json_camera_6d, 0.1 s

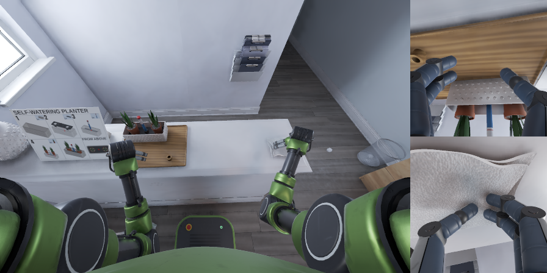R 443 54 870, -23 28 93, -96 8 -26, 8, tips 0 -10 143, 12 19 147, -12 13 146. L -351 98 746, 7 26 96, -98 -17 12, 60, tips 0 39 145, 12 -38 147, -12 -38 147. Base. Head 0 56. Camera 771, 0 -56 -83
{"right": {"position": [0.443, 0.054, 0.870], "rotation": [0.143, 0.956, -0.255, -0.963, 0.075, -0.259], "gripper": 0.008, "thumb": [0.000, -0.010, 0.143], "index": [0.012, 0.019, 0.147], "middle": [-0.012, 0.013, 0.146]}, "left": {"position": [-0.351, 0.098, 0.746], "rotation": [-0.197, 0.951, -0.240, -0.978, -0.173, 0.118], "gripper": 0.060, "thumb": [0.000, 0.039, 0.145], "index": [0.012, -0.038, 0.147], "middle": [-0.012, -0.038, 0.147]}, "base": [0.000, 0.000, 0.000], "head": [-0.001, 0.977]}

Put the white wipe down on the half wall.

{"right": {"position": [0.443, 0.062, 0.875], "rotation": [0.145, 0.955, -0.259, -0.965, 0.079, -0.250], "gripper": 0.011, "thumb": [0.000, -0.014, 0.145], "index": [0.012, 0.014, 0.147], "middle": [-0.012, 0.013, 0.146]}, "left": {"position": [-0.350, 0.097, 0.746], "rotation": [-0.197, 0.950, -0.241, -0.978, -0.173, 0.117], "gripper": 0.060, "thumb": [0.000, 0.039, 0.145], "index": [0.012, -0.038, 0.147], "middle": [-0.012, -0.038, 0.147]}, "base": [0.000, 0.000, 0.000], "head": [-0.003, 0.977]}
